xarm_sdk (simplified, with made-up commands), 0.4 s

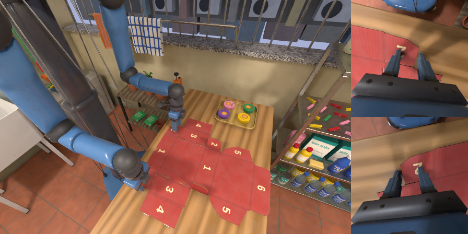R 370 -200 915, 0 11 -99, 0 99 11, 40. L 368 141 915, 0 -10 -100, 0 100 -10, 40. Base. Camera 631 -379 1574, -32 63 -71, 91 41 -5
right.set_servo_cartesian([369.7, -200.3, 915.1, 173.8, -0.1, 180.0])
right.set_gripper_position(365)
left.set_servo_cartesian([368.3, 140.6, 914.9, -174.4, 0.0, -179.8])
left.set_gripper_position(360)
base.move(0.0, 0.0, 0.0)

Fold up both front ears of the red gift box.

right.set_servo_cartesian([368.7, -190.8, 919.7, 173.7, 0.0, 180.0])
right.set_gripper_position(364)
left.set_servo_cartesian([367.0, 131.3, 920.5, -174.0, -0.1, -179.8])
base.move(-0.1, 0.0, 0.0)
